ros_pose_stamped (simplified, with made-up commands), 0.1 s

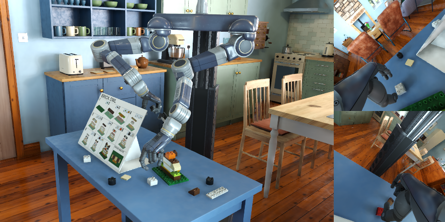R 235 -183 187, 0 0 -100, -81 59 0, 26, tips 16 19 107, 16 76 108, 6 44 74, -10 40 66, -21 39 60. L 548 -45 85, -1 0 -100, -78 62 1, 46, tips 15 -16 124, 24 -77 125, 6 -77 125, -10 -40 65, -21 -39 60. Base. Camera 1590 371 641, -91 -31 -28, -34 94 3
right_pose: {position: {x: 0.2345, y: -0.1831, z: 0.1873}, orientation: {x: 0.453, y: -0.892, z: 0.000, w: 0.001}}
right_gripper: {position: 0.0261}
right_thumb: {thumb_x: 0.0162, thumb_y: 0.0186, thumb_z: 0.1068}
right_index: {index_x: 0.0164, index_y: 0.0757, index_z: 0.1076}
right_middle: {middle_x: 0.0065, middle_y: 0.0437, middle_z: 0.0744}
right_ring: {ring_x: -0.0096, ring_y: 0.0404, ring_z: 0.0657}
right_little: {little_x: -0.0210, little_y: 0.0388, little_z: 0.0597}
left_pose: {position: {x: 0.5480, y: -0.0452, z: 0.0849}, orientation: {x: 0.433, y: -0.901, z: -0.002, w: 0.003}}
left_gripper: {position: 0.0456}
left_thumb: {thumb_x: 0.0151, thumb_y: -0.0165, thumb_z: 0.1241}
left_index: {index_x: 0.0237, index_y: -0.0769, index_z: 0.1253}
left_middle: {middle_x: 0.0062, middle_y: -0.0773, middle_z: 0.1250}
left_ring: {ring_x: -0.0097, ring_y: -0.0401, ring_z: 0.0653}
left_little: {little_x: -0.0215, little_y: -0.0392, little_z: 0.0595}
base: {forward: 0.0000, left: 0.0000, turn_left: 0.000}

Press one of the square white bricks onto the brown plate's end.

right_pose: {position: {x: 0.2341, y: -0.1832, z: 0.1871}, orientation: {x: 0.453, y: -0.892, z: 0.001, w: 0.001}}
right_gripper: {position: 0.0263}
right_thumb: {thumb_x: 0.0162, thumb_y: 0.0177, thumb_z: 0.1067}
right_index: {index_x: 0.0158, index_y: 0.0761, index_z: 0.1078}
right_middle: {middle_x: 0.0065, middle_y: 0.0437, middle_z: 0.0745}
right_ring: {ring_x: -0.0096, ring_y: 0.0406, ring_z: 0.0651}
right_little: {little_x: -0.0208, little_y: 0.0387, little_z: 0.0598}
left_pose: {position: {x: 0.5521, y: -0.0469, z: 0.0637}, orientation: {x: 0.433, y: -0.901, z: 0.001, w: 0.001}}
left_thumb: {thumb_x: 0.0150, thumb_y: -0.0166, thumb_z: 0.1241}
left_index: {index_x: 0.0237, index_y: -0.0770, index_z: 0.1253}
left_middle: {middle_x: 0.0062, middle_y: -0.0771, middle_z: 0.1249}
left_ring: {ring_x: -0.0097, ring_y: -0.0402, ring_z: 0.0657}
left_little: {little_x: -0.0213, little_y: -0.0395, little_z: 0.0593}
base: {forward: 0.0001, left: 0.0000, turn_left: 0.000}
